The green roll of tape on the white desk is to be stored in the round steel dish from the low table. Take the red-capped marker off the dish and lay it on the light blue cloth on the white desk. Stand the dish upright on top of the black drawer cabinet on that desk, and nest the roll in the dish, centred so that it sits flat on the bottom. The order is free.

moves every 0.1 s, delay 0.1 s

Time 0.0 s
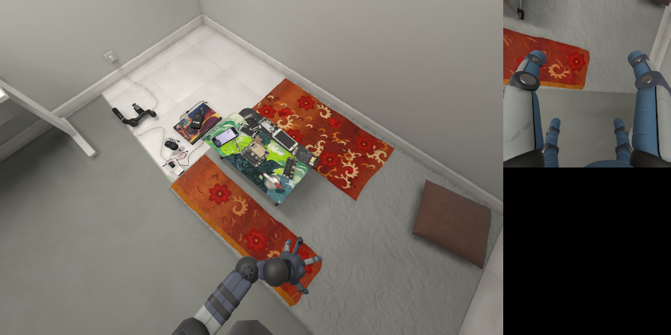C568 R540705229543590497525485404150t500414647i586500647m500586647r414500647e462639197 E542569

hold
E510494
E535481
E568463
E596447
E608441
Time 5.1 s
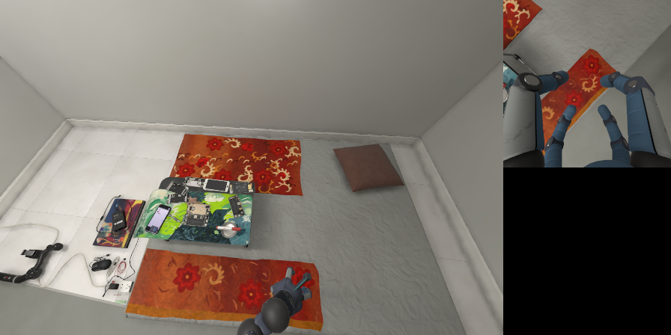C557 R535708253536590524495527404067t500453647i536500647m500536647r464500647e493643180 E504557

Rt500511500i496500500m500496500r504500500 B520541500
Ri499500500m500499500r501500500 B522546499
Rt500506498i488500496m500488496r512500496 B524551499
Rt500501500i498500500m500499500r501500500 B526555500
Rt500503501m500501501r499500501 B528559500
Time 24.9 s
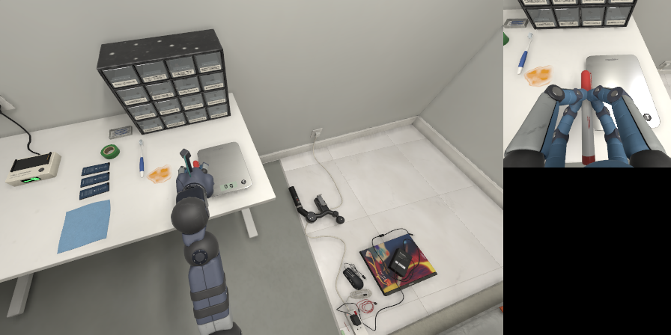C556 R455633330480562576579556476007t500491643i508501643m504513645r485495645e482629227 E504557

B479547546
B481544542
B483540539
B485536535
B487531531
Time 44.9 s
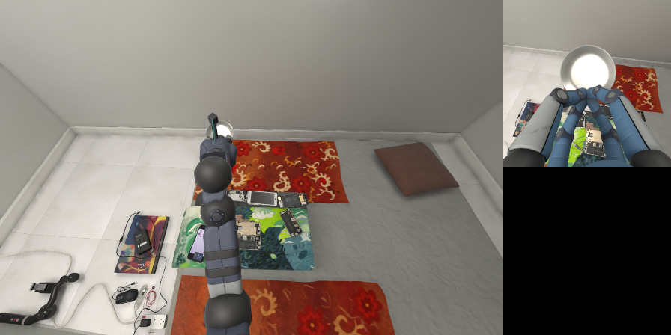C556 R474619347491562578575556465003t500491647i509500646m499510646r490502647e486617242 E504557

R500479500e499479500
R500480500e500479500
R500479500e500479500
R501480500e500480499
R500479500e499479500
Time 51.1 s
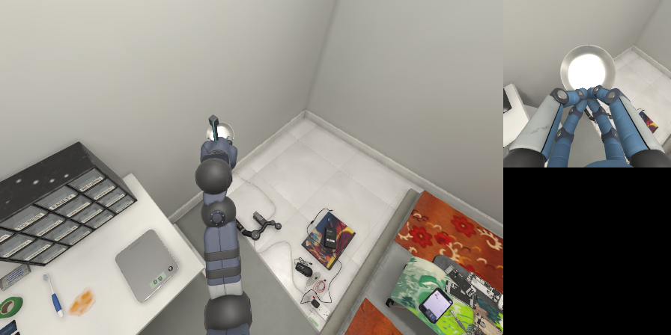C556 R474621347491562578575556465003t500492647i509500647m499511646r490502646e486618241 E504557

B491570538
B491568536
B491566535
B491564534
B492562534
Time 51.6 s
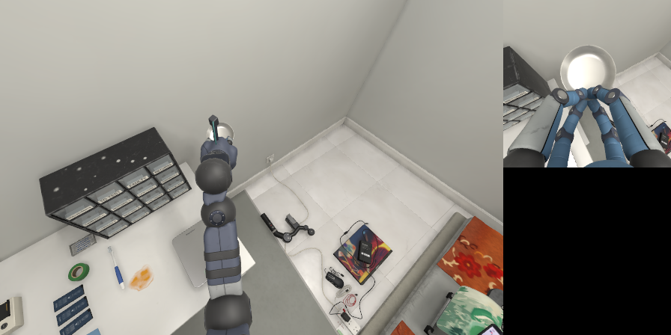C556 R474621347491562578575556465003t500492647i509500647m499511646r490502646e486618241 E504557

B493560532
B493557531
B493554529
B493551528
B494548526
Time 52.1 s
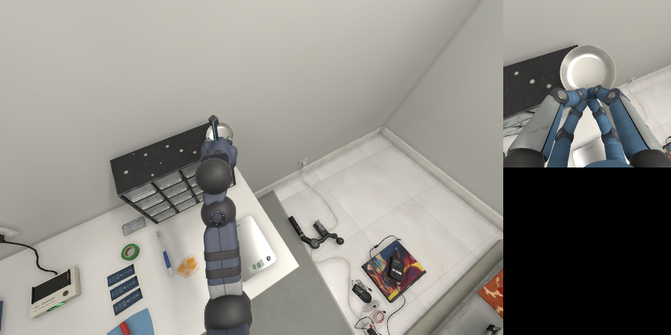C556 R474621347491562578575556465003t500492647i509500647m499511646r490502646e486618241 E504557

B495545524
B495541522
B495538520
B496535518
B497531517
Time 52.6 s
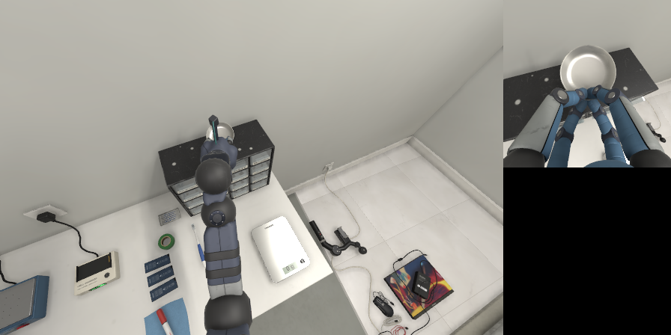C556 R474621347491562578575556465003t500492647i509500647m499511646r490502646e486618241 E504557

B497527515
B497523513
B498520510
B499516508
B499512506
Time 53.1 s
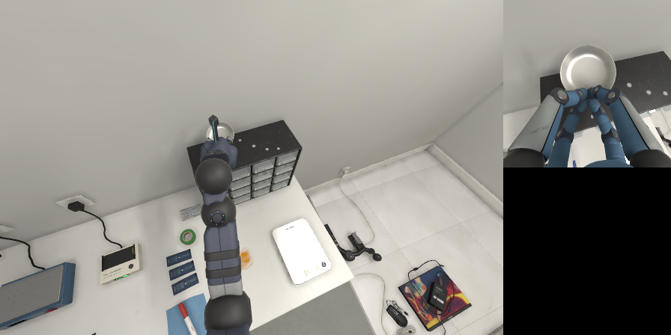C556 R474621347491562578575556465003t500492647i509500647m499511646r490502646e486618241 E504557

Rt501509495i487500493m501489494 B499507504
Rt501509495 B499503502
Rt501509495
Rt501509495
Rt501509495
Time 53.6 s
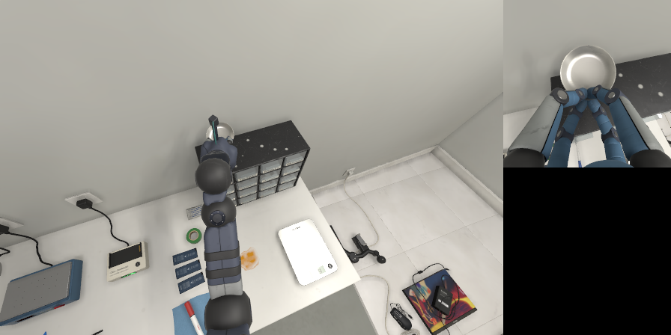C556 R474621347491562578575556465003t500492647i509500647m499511646r490502646e486618241 E504557

Rt501509495
Rt501509495
Rt501509495
Rt501509495
Rt501509495
Rt501509495
Rt501509495
R503501501499500500500t501509495
R510503505497502500500t501509495
R520504509495504499500t501509495
R527507511493505499500t501509495
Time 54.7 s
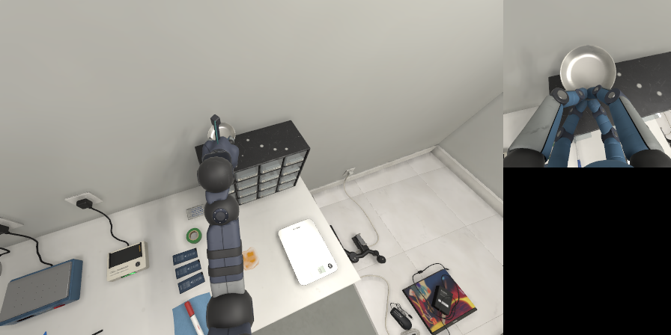C556 R476622348492563577575555463003t500491647i509500647m499511646r490502646e487617243 E504557

R533509511491506499500t501509495
R536510510490506499500t501509495
R535510509490506500500t501509495
R534514506490506500500t501509495
R530516504490505500500t502509495
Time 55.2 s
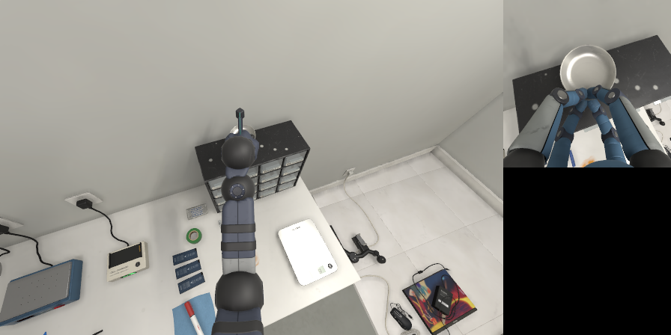C556 R491626352499574568571548449003t500491647i509500647m499511646r490502646e493608250 E504557

R519516502492503500500t502509495
R509514501495501500500t502509495
R503513500t502509495
R501510500t502509495
Rt502509495
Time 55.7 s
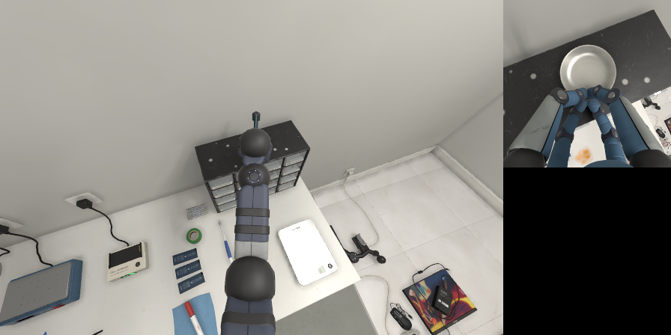C556 R502635353503582557568540438003t500491647i509500647m499511646r490502646e497603254 E504557

Rt502509495
R500500500t502509495
Rt502509495
Rt501506497i492500496m500493497r510498495
R500499500t500501499i498500499m500498499r502499499
Rt500499500i501500500m500501500r499500500
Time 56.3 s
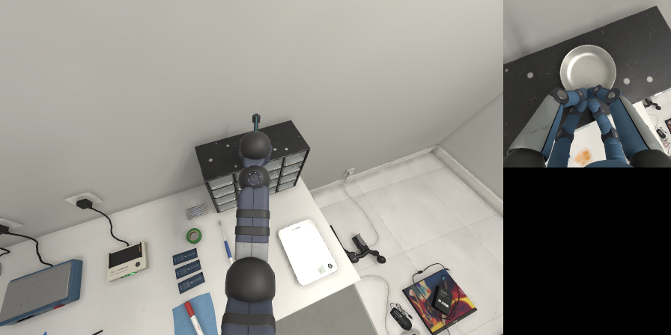C556 R502637353503582557568540438003t500491647i509500647m499511646r490502646e497604254 E504557

hold
Ri501500500m500501500r499500500
Rt500499500
Rt500497499i503500499m501504499r496500499
Rt500493499i506501499m501507499r493499499
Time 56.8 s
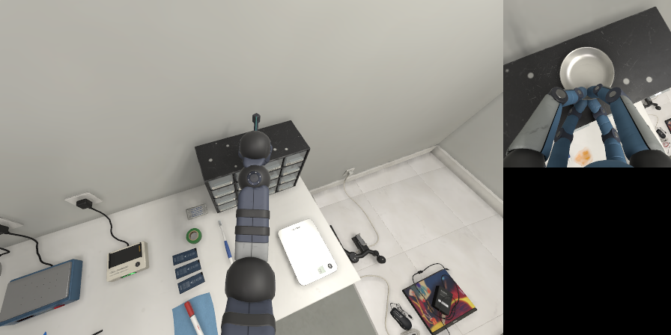C556 R502636353503582557568540438007t500489647i511499647m499513646r488502647e497604254 E504557

Rt500493499m501507500r493499500
Rt500496500m501503501r496499501
R500497498t500498500i504500500m500504501r495499501
R499490494t500496500i506500500m500508501r491499501
R496483490502500500500t500492501i509500501m500510501r490499501
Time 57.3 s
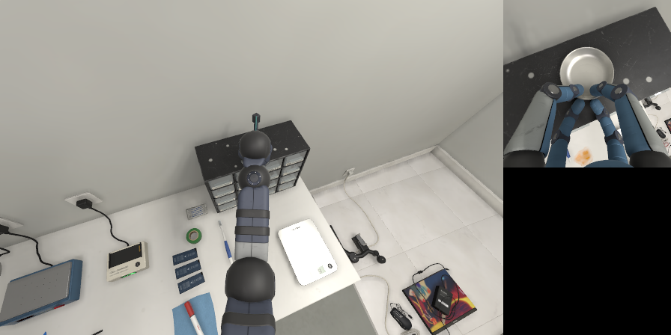C556 R502636353503582557568540438021t500482646i517500646m500519646r482500646e497604253 E504557

R490481488506499500500t500490500i510500500m500510500r490500500
R481481484510497500500t500489500i511500500m500510500r490500500
R468478481512494500500t500489500i512500500m500511500r490500500
R456477478511492500500t500489500i512500500m500512500r489500500
R451479477510491500500t500489500i512500500m500512500r489500500
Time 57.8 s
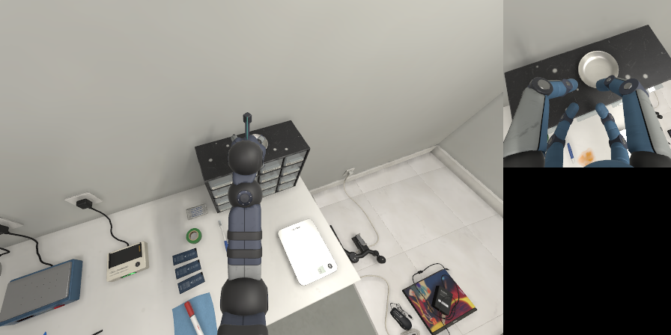C556 R493625346500574567571547447050t500467647i532500646m500533646r467500647e493613247 E504557

R450483475508491500500t500489500i512500500m500512500r488500500
R448488474507490501500t500489500i512500500m500511500r488500500
R447491473506489501500t500489500i512500500m500511500r488500500
R447496470505489501500t500489500i512500500m500512500r489500500
R450501469504489501500t500490500i511500500m500511500r489500500
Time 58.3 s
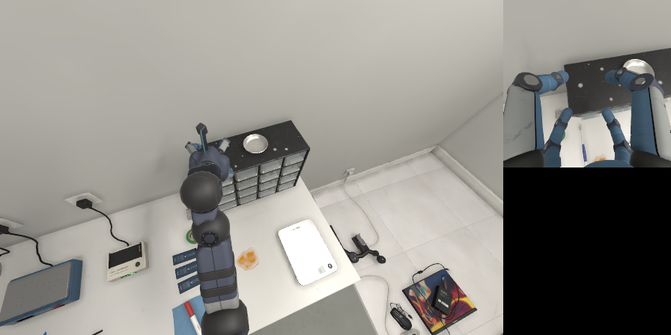C556 R466616333487563576578554468085t500450647i549500646m500551647r450500647e484622237 E504557

R452508467503489502500m500507500r493500500
R454515467502489502500m500503500
R458524467501490501500
R464532469500491500500
R472542472499493500500
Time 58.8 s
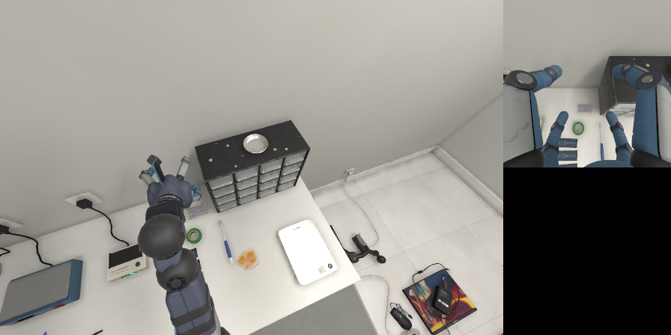C556 R441622316471559575581557487104t500440647i560500646m500560647r440500647e477631223 E504557

R479549476499494500500
R488554480498496499500
R495556484498498499500
R501557488498499499500
R505558489498500499500
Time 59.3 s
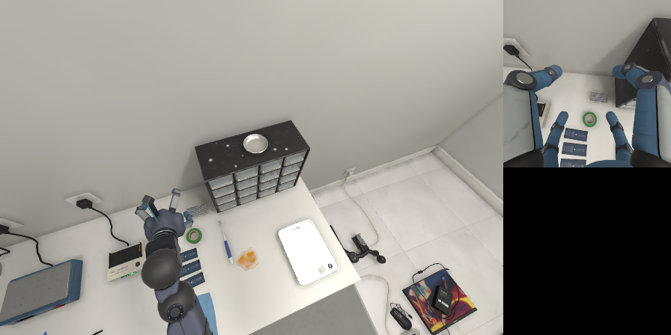C556 R432648304465561571583556493104t500440647i560500646m500560647r440500647e481638206 E504557

R508558492497500499500
R509557494497501499500
R509554497498501499500
R507547499499501499500
R504534502
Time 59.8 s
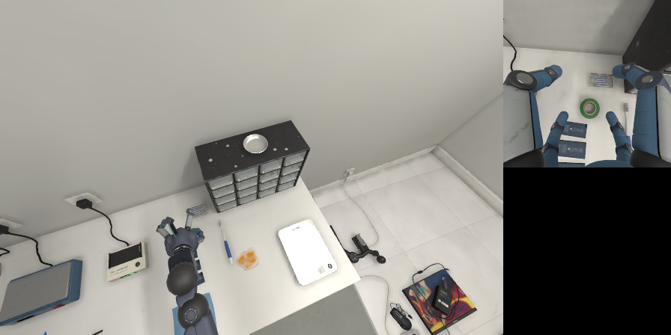C556 R435679300467565568584554489104t500440647i560500646m500560647r440500647e486641197 E504557

R501520503
R500510502
R500504501
R500501500
hold
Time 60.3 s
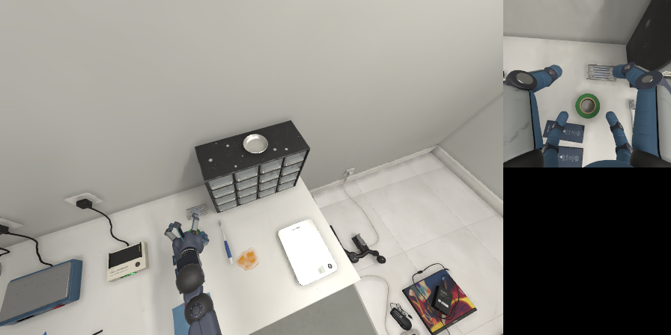C556 R437690301467565568584553489104t500440647i560500646m500560647r440500647e485641198 E504557

hold
R499508504499501500500
R497517507
R496521509
R497522508
R498519507
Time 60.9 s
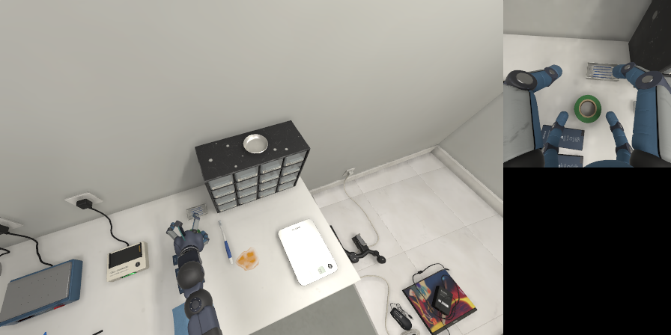C556 R435695304468566568584553488104t500440647i560500646m500560647r440500647e484640202 E504557

R498515505
R498513503
R498512502
R499507501
hold
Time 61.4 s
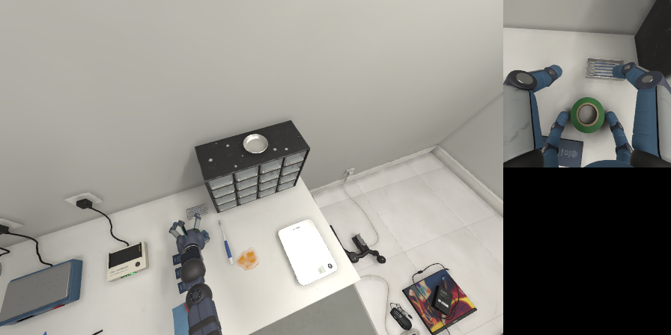C556 R434704306468566568584553488104t500440647i560500646m500560647r440500647e481638207 E504557

hold
Rm500495500r505500500
hold
Rm500495500r505500500
Rm500495500r505500500
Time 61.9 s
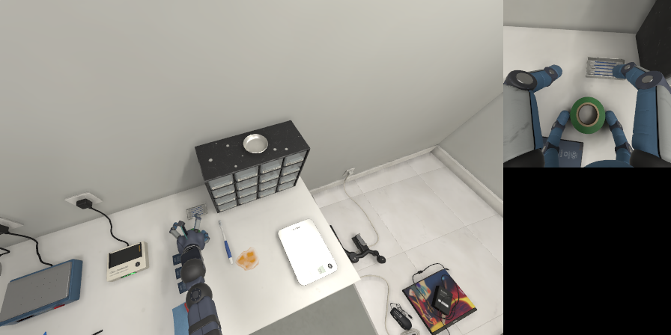C556 R434704306468566568584553488101t500440647i560500646m500557647r444500647e481638207 E504557

Rm500495500r505500500
Rm500495500r505500500
Rm500495500r505500500
Rm499495500r505501500
hold
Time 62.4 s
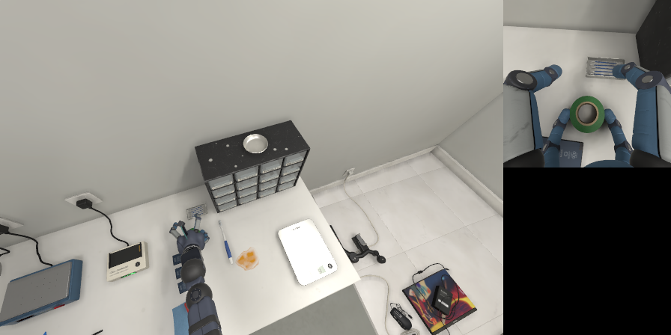C556 R434704306468566568584553488096t500440647i560500646m501552647r449499647e481638207 E504557

hold
R501491498
R501479497
R497466499501499500500
R492455504
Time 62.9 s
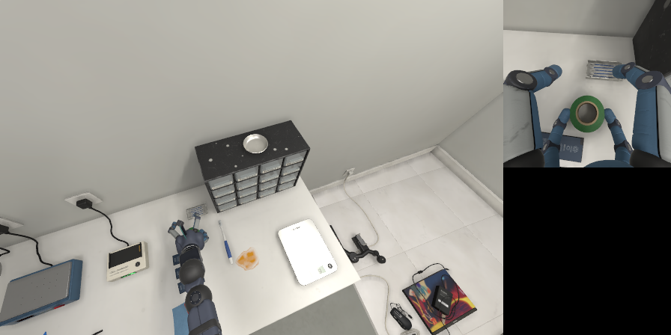C556 R435698305468566568584553488095t500440647i560500646m501551647r449499647e482639205 E504557

R489446507502498501500
R488441509502498501500
R490440509503499501500
R492439510503500501500
R497439510503500502500
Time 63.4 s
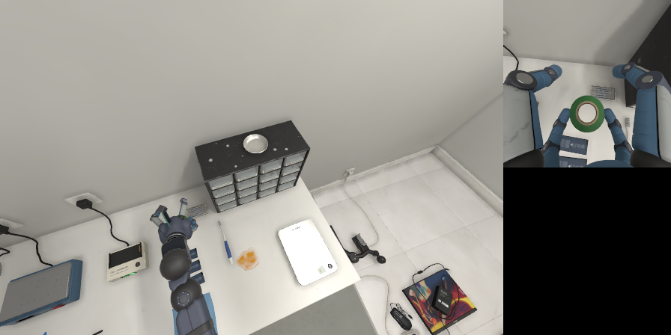C556 R429669309465562570583555492095t500440647i560500646m501551647r449499647e481638205 E504557

R501439512503501502500
R509440514503503501500
R516442516502504501500
R525447518502506501500
R533453521502508501500
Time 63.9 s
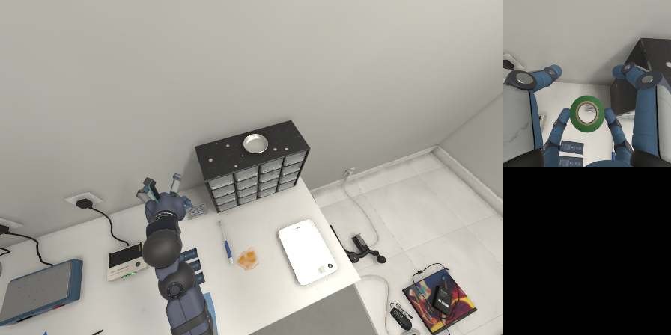C556 R434637316467558574581557491095t500440647i560500646m501551647r449499647e478634215 E504557

R539461523501509500500
R546468526500510500500
R551474527500511500500
R554480526499511499500
R556486526498511499500
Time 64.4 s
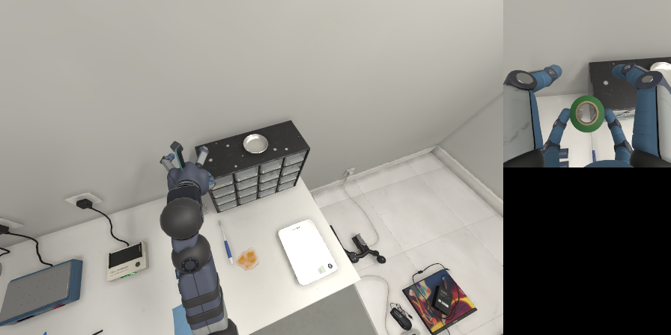C556 R457619329480557580578558478095t500440647i560500646m501551647r449499647e480628228 E504557

R557491526498512499500
R558495526498512500500
R558499525498511500500
R554502525497510499500
R550505524497509499500
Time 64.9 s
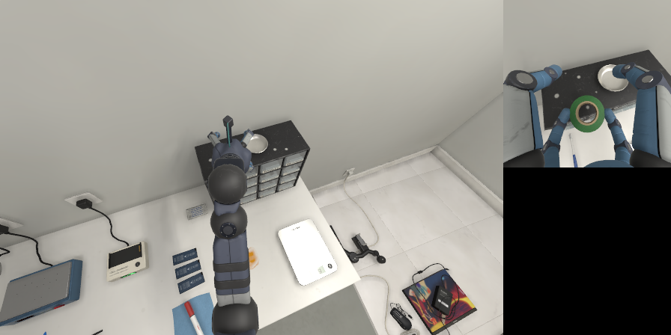C556 R487616342497561579572556460095t500440647i560500646m501551647r449499647e490620239 E504557

R537505522497507500500
R522506517498504500500
R510503511
R505502504499500500500
hold
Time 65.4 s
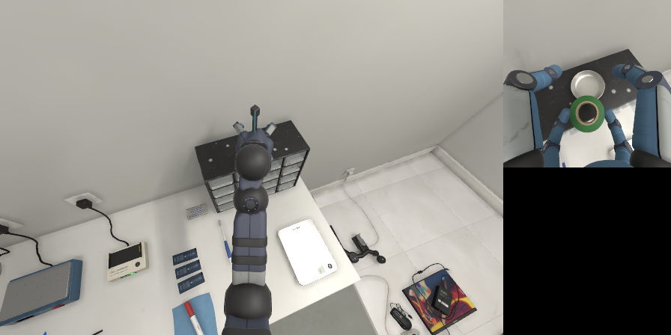C556 R501618351504564577569554452095t500440647i560500646m501551647r449499647e496614246 E504557

R500500500500500500500
hold
hold
R500501512498500500500
R501502524496500500500
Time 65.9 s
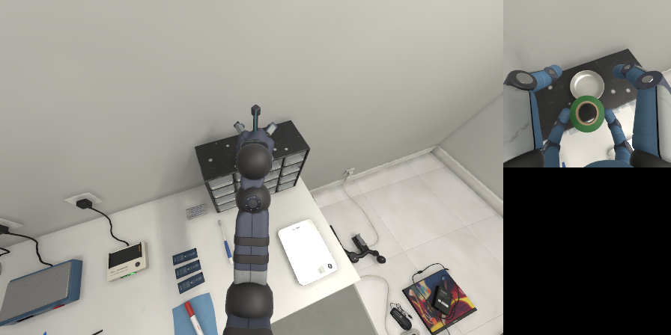C557 R501618351504565576569554451095t500440647i560500646m501551647r449499647e496613246 E504557

R501501533495500501500
R501503534494500501500
R501507532493500500500
R500511526493501500500
R500514514495500500500
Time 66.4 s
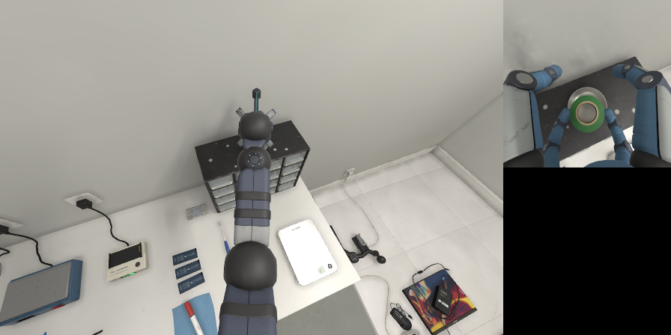C556 R502621368503573569568548445095t500440647i560500646m501551647r449499647e497595259 E504557

R500513504
R501513499
R500511500
hold
R500502500
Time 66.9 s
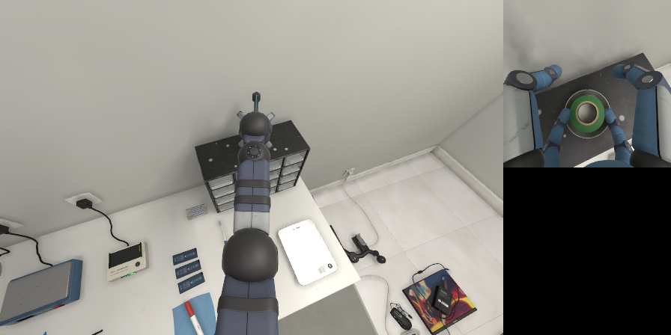C556 R502628370503575566568547444095t500440647i560500646m501551647r449499647e497588262 E504557

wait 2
Rm499498500r502501500
R500499500m500499500r501500500
R500498500t500499500m500501500r499500500
R500497500i501500500
Rt500498500i502500500m499502500r498500500
R500497500t500498500i503500500
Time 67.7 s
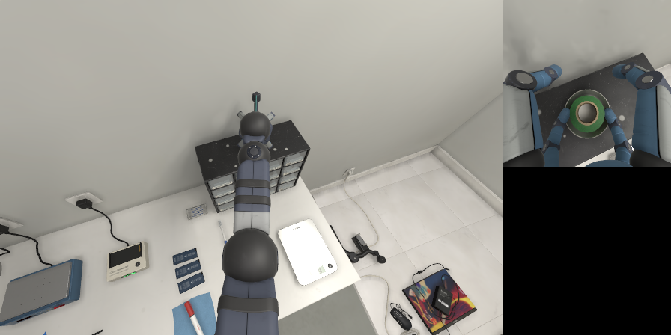C556 R502627370503575566568547444097t500439647i560500646m502552647r448498647e497588262 E504557

R500491500501500500500t500495500i506500500m499508500r492501500
R500484500503501500500t500492500i508500500m500514500r486501500
R500481496508501500500t500490500i510500500m500516500r484501500
R499480489512500500500t500490500i511500500m500514499r486501499
R499484475515500500500t500489500i511500500m499512499r488501499
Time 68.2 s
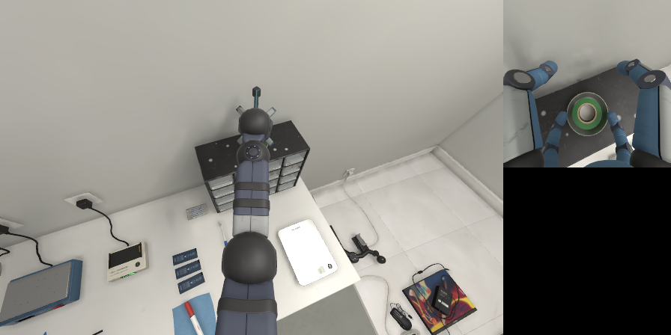C556 R502621370504571571568550446119t500430647i569500647m501565647r435499647e497592260 E504557

R499488465515500499500t500491500i508500500m499509500r491500500
R499494455513500499500t500496500i503500500r494500500
R498495451511500500500t500501500m500502500
R499497450509500500500t500503500i498500500
R498498452507500499500
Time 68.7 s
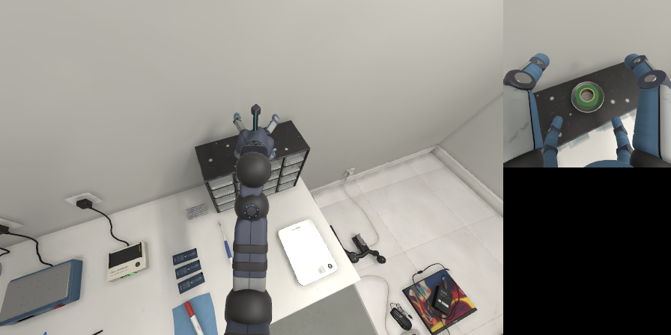C556 R501614351504552585568561460142t500420647i580500647m500578647r422500647e496619241 E504557

R499498462505500499500
R499499473504500500500
R501499485
R500500493
hold
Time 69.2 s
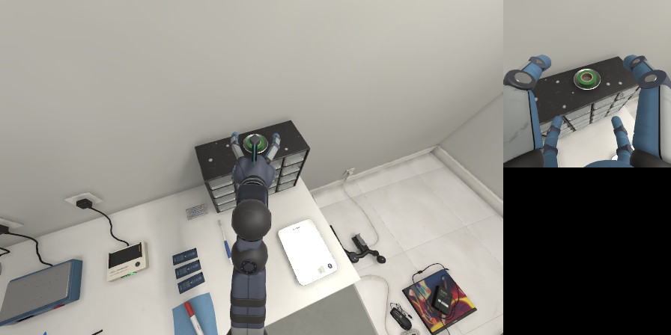C556 R500613333505544590569564465140t500422647i578500647m500578647r422500647e495630227 E504557

hold
hold
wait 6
R500500499
hold
hold
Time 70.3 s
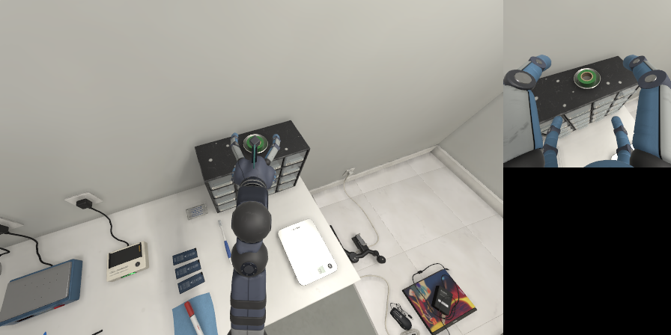C556 R500613332505544590569564465140t500422647i578500647m500578647r422500647e495630226 E504557

hold
hold
hold
hold
hold
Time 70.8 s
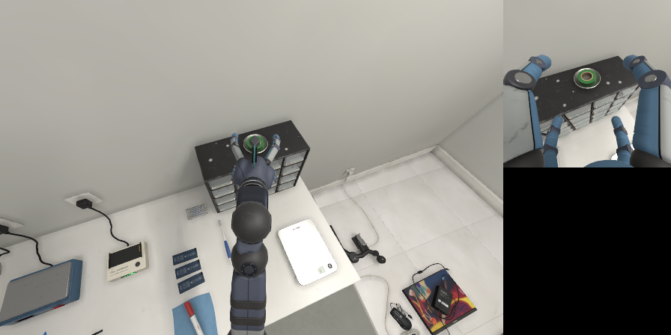C556 R500613332505544590569564465140t500422647i578500647m500578647r422500647e495630226 E504557

done
